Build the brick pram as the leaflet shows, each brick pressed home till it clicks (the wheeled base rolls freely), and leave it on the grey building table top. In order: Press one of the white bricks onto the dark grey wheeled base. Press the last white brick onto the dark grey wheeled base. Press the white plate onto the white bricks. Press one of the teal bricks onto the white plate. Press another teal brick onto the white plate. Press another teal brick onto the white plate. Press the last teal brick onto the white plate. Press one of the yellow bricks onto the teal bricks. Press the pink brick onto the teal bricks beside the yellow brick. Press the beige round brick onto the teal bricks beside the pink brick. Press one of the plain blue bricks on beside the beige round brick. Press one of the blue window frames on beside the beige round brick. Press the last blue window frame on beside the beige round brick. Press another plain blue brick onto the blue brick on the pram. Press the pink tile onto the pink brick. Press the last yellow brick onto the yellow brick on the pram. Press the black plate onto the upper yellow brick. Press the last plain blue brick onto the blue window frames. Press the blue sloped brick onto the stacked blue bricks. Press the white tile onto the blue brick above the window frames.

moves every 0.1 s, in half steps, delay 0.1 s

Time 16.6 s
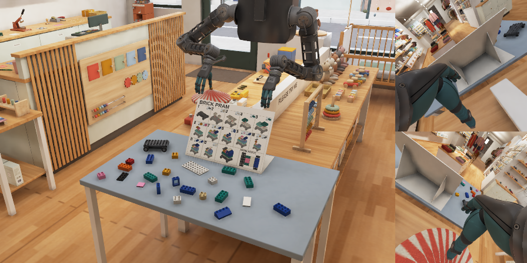C525 R508675773500600499451499413096t515488623i521606624m504606625r487607622e477632877 L590680728501600499548500588096t515512623i521394624m504394625r487393622e667663803

hold
R500490500500496500500 L504478498497500501500
R501472498500490500500 L510446495495500504500
R500456496500486500500 L524420484492500505500
R500448493500482500500 L540408473490500505500
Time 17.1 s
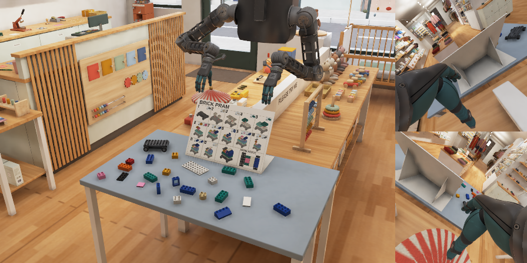C525 R508671773500600499455499410096t515488623i521606624m504606625r487607622e476630877 L591672727499600497548503588096t515512623i521394624m504394625r487393622e667663802

R498446487500480500500 L555406464490500505500
R499446483500480500500 L563412459490500505500
R500448477501482498500 L568420455489500507500
R499452471501482498500 L572424453489500507500
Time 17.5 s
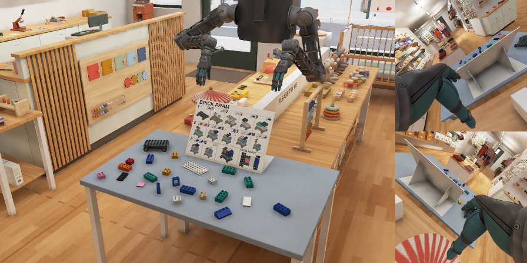C525 R508660771500600499468499405096t515488623i521606624m504606625r487607622e473626875 L602654719495599489548512587096t515512623i521394624m504394625r487393622e670662796

R499458464500480500500 L576428450490500505500
R499462457500480500500 L578432447488500504500
R499468452500482500500 L580436446489500507500
R498474450500482500500 L582438447489500507500
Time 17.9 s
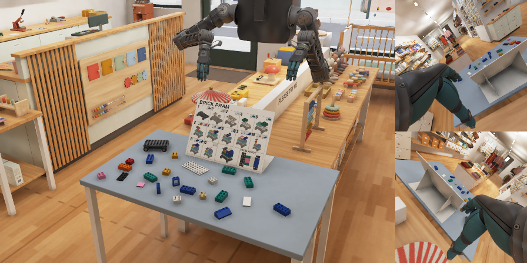C525 R508651763500600499482499402096t515488623i521606624m504606625r487607622e472625868 L618639708490598481547521585096t515512623i521394624m504394625r487393622e675660789

R498482447500480500500 L580438446490500505500
R499488445500480500500 L581440445490500505500
R499492448500482500500 L578446447490500505500
R499496452500484500500 L571454454490500505500
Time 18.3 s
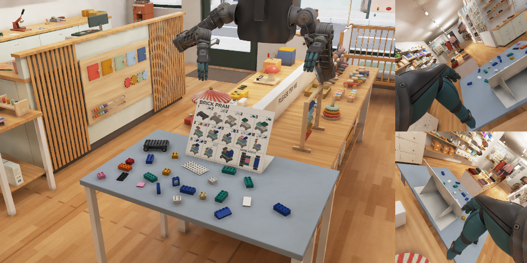C525 R507648752500600500495500400096t515488623i521606624m504606625r487607622e473626858 L634626697485595474547530583096t515512623i521394624m504394625r487393622e679657782

R498498466500490500500 L548468468
L523484486496498502500
R501500498500498500500
hold
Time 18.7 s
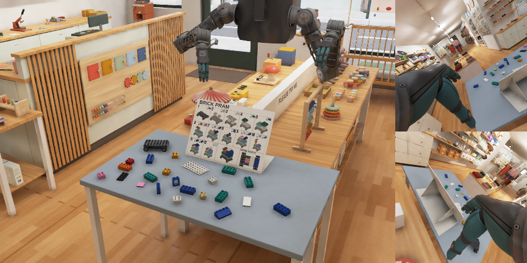C525 R507647746500600500502500400096t515488623i521606624m504606625r487607622e474627851 L643620691483594470546535582096t515512623i521394624m504394625r487393622e681654777

hold
B503500502
B510500506
R498500499 B520500513
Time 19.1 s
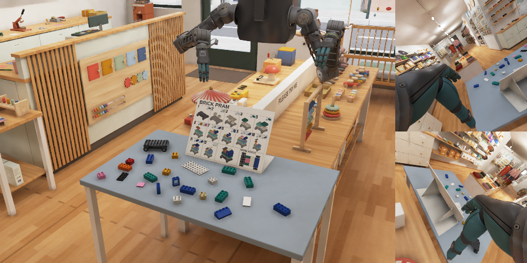C525 R508647745500600500503500400096t515488623i521606624m504606625r487607622e474627851 L643620691483594470545534582096t515512623i521394624m504394625r487393622e681654777

B531500520
B541499526
B550498532
B557497536
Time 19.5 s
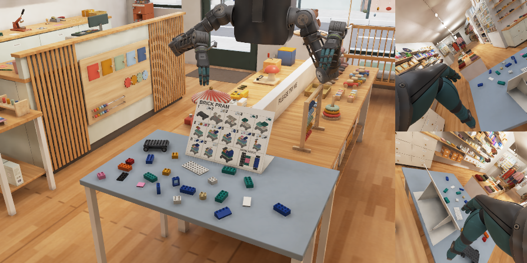C525 R507648728500600500509500400096t515488623i521606624m504606625r487607622e468627834 L645620682485594469540535585096t515512623i521394624m504394625r487393622e678654771

B562495540
L499500497 B567492543
B569490545
B570488545
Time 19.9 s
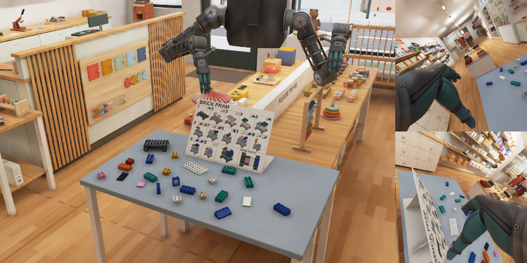C525 R506648695500600500520500402096t515488623i521606624m504606625r487607622e456627798 L649620666489594467530535589096t515512623i521394624m504394625r487393622e672654759

B569486545
B567484544
B562483542
B556483538
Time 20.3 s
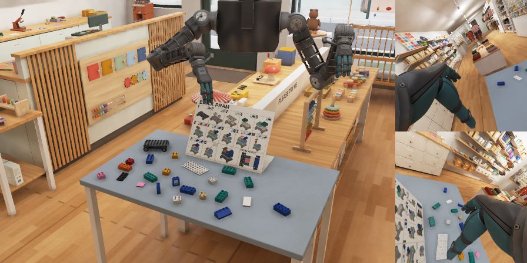C525 R507647661500600500533500406096t515488623i521606624m504606625r487607622e444627756 L653620650493594466518535592096t515512623i521394624m504394625r487393622e664654745

B549483533
B541485528
B532487523
B523490516
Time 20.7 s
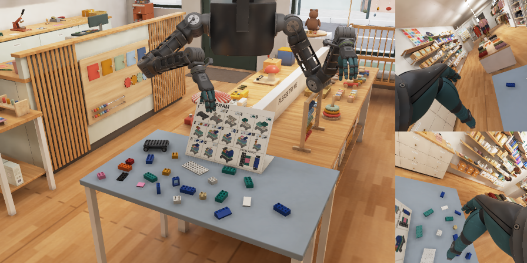C525 R509647638500600500541500409096t515488623i521606624m504606625r487607622e437627724 L655620641496594466509535593096t515512623i521394624m504394625r487393622e657654736

B513494509
hold
hold
hold
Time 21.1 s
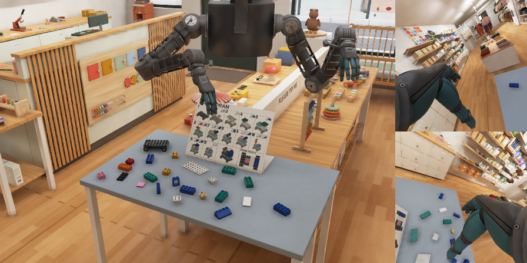C525 R509647632500600500544500410096t515488623i521606624m504606625r487607622e435627714 L655620639497594466507535594096t515512623i521394624m504394625r487393622e654654733

hold
hold
hold
hold
hold
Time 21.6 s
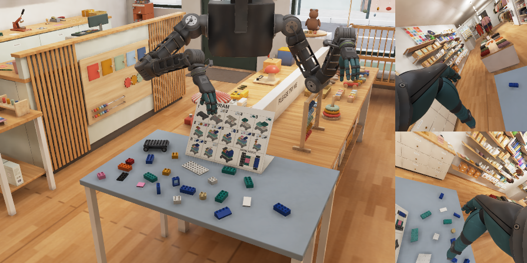C525 R509647633500600500543500410096t515488623i521606624m504606625r487607622e435627714 L655620639497594466507535594096t515512623i521394624m504394625r487393622e654654733

Ri501500500m501500500r500484501
Ri502500500r500456492
Ri502500500m502500500r502438465
Rr503453448
Rr502479458
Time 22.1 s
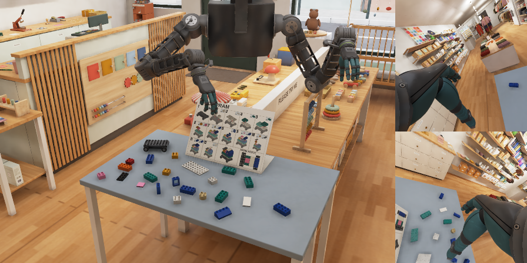C525 R509647633500600500543500410096t515488623i523605624m505606625r488561612e435627714 L655620639497594466507535594096t515512623i521394624m504394625r487393622e654654733

hold
Rr500499493
R501500498t500503501i501496501m500496500r500500496
R507494485t500512501i501485501m500488500r500501497
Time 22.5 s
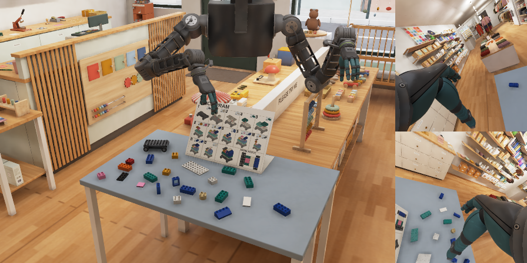C525 R509647633500600500543500410096t515488623i523606624m506606625r490539569e435627714 L655620639497594466507535594096t515512623i521394624m504394625r487393622e654654733

R517488468500498500500m500488500
R521514459500496500500t500512500i500489500m500488500
R521556462500494500500t500511500i500489500m500488500
R514592473501494498500t500513500i500488500m500488500
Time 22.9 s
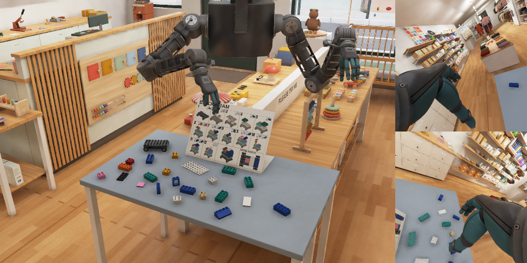C525 R512647627500600500545500411076t515500624i524590625m506593625r490540566e439627710 L655620639497594466507535594096t515512623i521394624m504394625r487393622e654654733

R511608483499492497500t500513500i500490500m500488500
R504614490498492499500t500508500i499499500m500497500r500500499
R503616495500494500500t500501500i500498500m500498500r501500500
R503614495501494498500t500503500i500496500m500497500
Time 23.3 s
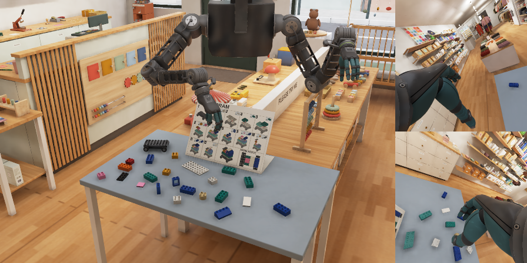C525 R514668623501600501549500413049t515515624i524579626m506580625r490540566e443633712 L655620639497594466507535594096t515512623i521394624m504394625r487393622e654654733

R502614497499494497500t501515498i499489499m500490498r500500498
R501614498498494499500t500502500i500498500m500498500r499500500
R500614500500494500500i500503500
R501610498500492500500r500500501
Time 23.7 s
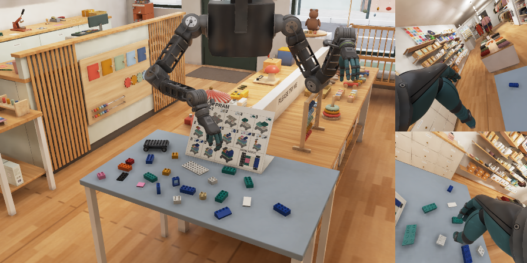C525 R515692622502600501553500415034t516523624i523572625m506574624r490540565e447640715 L655620639497594466507535594096t515512623i521394624m504394625r487393622e654654733

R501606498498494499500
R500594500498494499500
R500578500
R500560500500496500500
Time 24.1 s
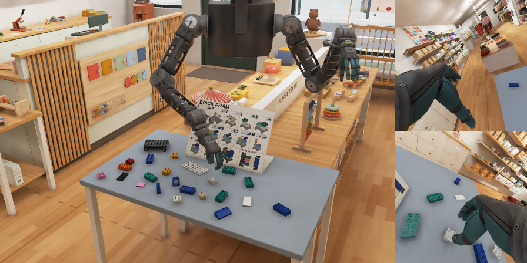C525 R515714622502600501557500418045t515517624i524577625m506577625r490540566e454644715 L655620639497594466507534594096t515512623i521394624m504394625r487393622e654654733

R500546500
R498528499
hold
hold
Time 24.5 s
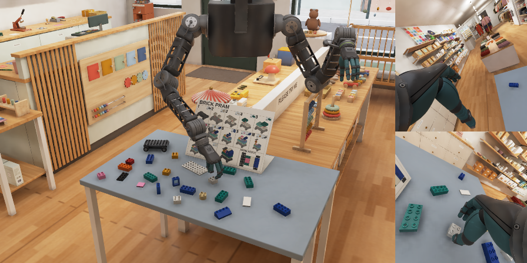C525 R515724622502600502559500419045t515517624i524577625m506577625r490540566e458646714 L655620639497594466507535594096t515512623i521394624m504394625r487393622e654654733

hold
R507488516500496500500e482494506
R515480533500492500500
R521486550500490500500
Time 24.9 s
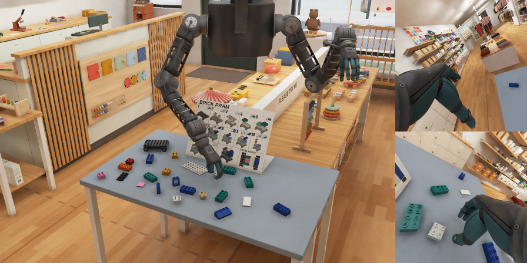C525 R515724622502600501559500420045t515517624i524577625m506577625r490540566e457646715 L655620639497594466507535594096t515512623i521394624m504394625r487393622e654654733

R524500557501490498500
R520514548501490498500
R513520529500492500500
R506514513500496500500
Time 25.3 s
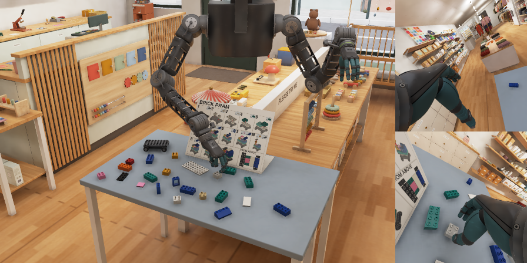C525 R520723633502600502565500424045t515517624i524577625m506577625r490540566e453646720 L655620639497594466507534594096t515512623i521394624m504394625r487393622e654654733

R502506504
hold
hold
hold
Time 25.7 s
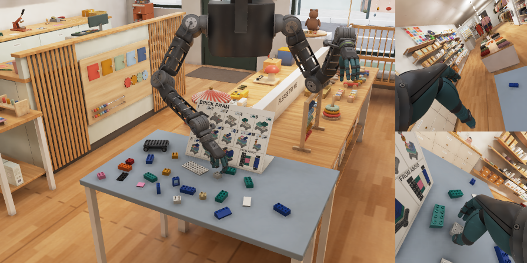C525 R520725634502600502566500425045t515517624i524577625m506577625r490540566e453647720 L655620639497594466507535594096t515512623i521394624m504394625r487393622e654654733

R500504500
R500510500
R500512500
R500512500
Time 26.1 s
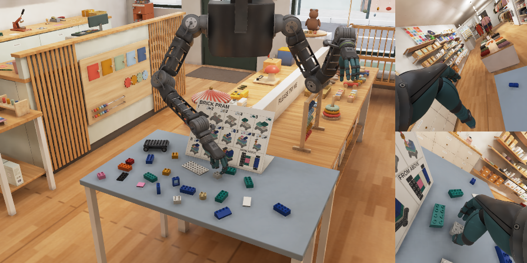C525 R520726634502600502566500425045t515517624i524577625m506577625r490540566e453647720 L655620639497594466507535594096t515512623i521394624m504394625r487393622e654654733

R498512499
R498512499
R500512500
R500512500
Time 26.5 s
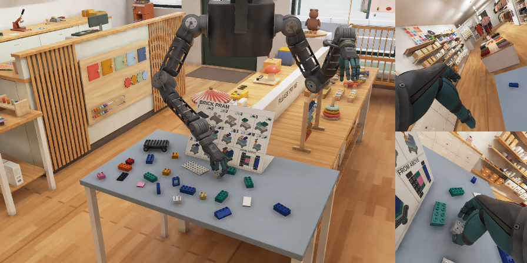C525 R520729634502600502566500425045t515517624i524577625m506577625r490540566e454648720 L655620639497594466507535594096t515512623i521394624m504394625r487393622e654654733

R500514500
R500512500
R502510501
R500512500
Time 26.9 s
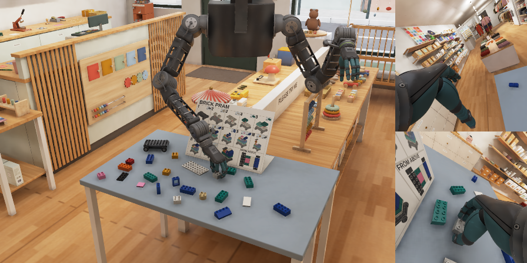C525 R520731634502600502566500425045t515517624i524577625m506577625r490540566e456648720 L655620639497594466507535594096t515512623i521394624m504394625r487393622e654654733

R500514500
R500512500
R500512500
R500500500
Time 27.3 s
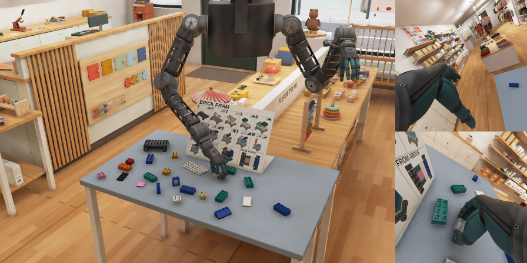C525 R520733634502600501566499425045t515517624i524577625m506576625r490540566e457649719 L655620639497594466507535594096t515512623i521394624m504394625r487393622e654654733

R498500503
R499500502
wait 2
Rm501500500
R499500502
R499494502
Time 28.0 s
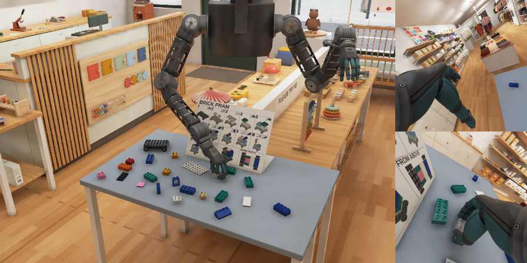C525 R520733634502600502566500425046t515517624i524577625m506577625r490540566e457649719 L655620639497594466507535594096t515512623i521394624m504394625r487393622e654654733

R499488502
R500488500
Rm499500500
hold
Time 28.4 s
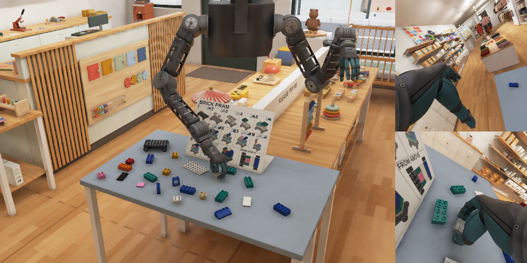C525 R520731634502600502566500425046t515517624i524577625m507577625r490540566e456648720 L655620639497594466507535594096t515512623i521394624m504394625r487393622e654654733

hold
Rt500505500i500495500m500495500
hold
Rt500505500i500495500m500495500
Rt500504500i500495500m500495500
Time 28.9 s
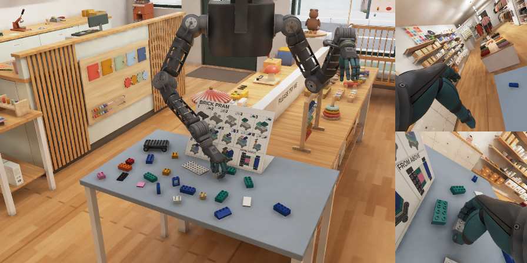C525 R520731634502600502566500425039t515520624i524574625m506574625r490540566e456648720 L655620639497594466507535594096t515512623i521394624m504394625r487393622e654654733

Rt500504500i500495500m500495500
Rt500504500i500495500m500495500
Rt500504500i500495500m500495500
Rt500504499i500498499m500499499
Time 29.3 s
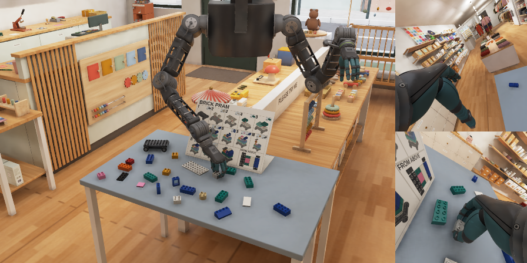C525 R520731634502600502566500425029t515524625i524568626m506568625r490540566e456648720 L655620639497594466507535594096t515512623i521394624m504394625r487393622e654654733

Rt501515496i499494498m500494497r500500498
Rt502526492i499489497m500490496r500500497
R497492501t503528490i498486496m499487495
R493474503500496500500i498485496m499486495r500500497
